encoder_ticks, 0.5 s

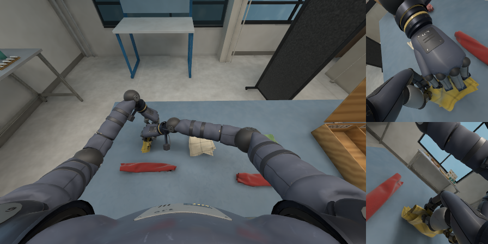R joints 52 6 -87 76 73 -29 -31, 449 197 88, 10 28 -96, 2 96 28, 1, tips 16 41 123, 21 56 125, 5 57 125, -13 53 122, -28 54 109. L joints 36 23 -30 77 -126 93 113, 538 197 96, 0 28 -96, 2 96 28, 0, tips 17 -44 122, 20 -59 125, 4 -57 124, -12 -55 122, -28 -57 110. Torso joints 834. Base. Head 0 54. Camera 123 0 716, 58 0 -81, 0 -100 0
2640,2119,1062,2909,2884,1722,1690,1,16,41,123,21,56,125,5,57,125,-13,53,122,-28,54,109,2456,2308,1708,2924,620,3104,3331,0,17,-44,122,20,-59,125,4,-57,124,-12,-55,122,-28,-57,110,834,0,0,2048,2048,2666

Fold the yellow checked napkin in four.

2525,2196,1149,2889,3144,1759,1314,0,16,44,122,21,53,124,5,56,124,-13,53,122,-28,54,109,2479,2229,1617,2860,512,3072,3392,0,17,-52,118,21,-51,122,4,-55,123,-12,-54,122,-28,-56,110,834,0,0,2048,2047,2666
